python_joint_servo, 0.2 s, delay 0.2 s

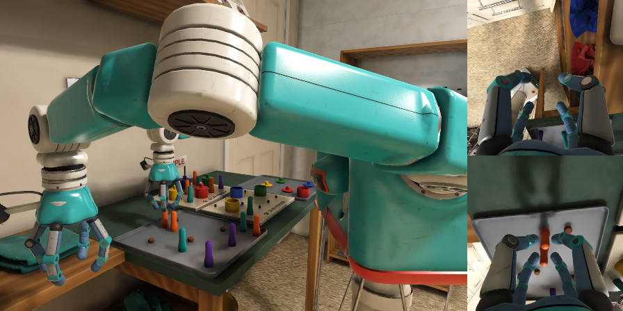R joints 87 41 -78 75 -87 84 38, 553 -170 71, 0 0 -100, -97 -23 0, 31, tips 0 -23 123, 23 0 123, 0 22 123, -22 0 123. L joints 101 48 -100 71 -69 76 45, 575 244 111, 0 0 -100, 99 13 0, 60, tips 0 37 123, 37 0 123, 0 -37 123, -37 0 123. Torso joints 376. Base. Camera 289 676 363, 8 -98 -16, -100 -8 1
right.servo_j([1.514, 0.715, -1.368, 1.313, -1.525, 1.464, 0.670])
right.gripper.move(0.031)
right.move_thumb(0.000, -0.023, 0.123)
right.move_index(0.023, 0.000, 0.123)
right.move_middle(0.000, 0.022, 0.123)
right.move_ring(-0.022, 0.000, 0.123)
left.servo_j([1.755, 0.846, -1.746, 1.237, -1.197, 1.322, 0.789])
left.gripper.move(0.060)
left.move_thumb(0.000, 0.037, 0.123)
left.move_index(0.037, 0.000, 0.123)
left.move_middle(0.000, -0.037, 0.123)
left.move_ring(-0.037, 0.000, 0.123)
torso.move(0.376)
base.move(0.000, 0.000, 0.000)

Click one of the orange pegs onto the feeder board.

right.servo_j([1.481, 0.700, -1.382, 1.305, -1.549, 1.429, 0.669])
right.gripper.move(0.019)
right.move_thumb(0.000, -0.016, 0.123)
right.move_index(0.015, 0.000, 0.123)
right.move_middle(0.000, 0.015, 0.123)
right.move_ring(-0.016, 0.000, 0.123)
